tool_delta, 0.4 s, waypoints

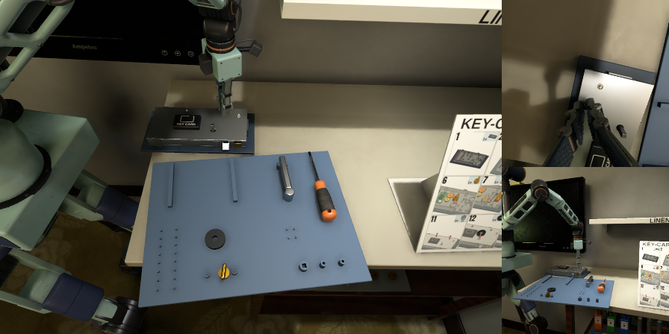R -55 553 606, 0 100 0, 46 0 -89, 8. Base. Camera 613, 2 81 59, 100 -3 0

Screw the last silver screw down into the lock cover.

R500500501500498584492
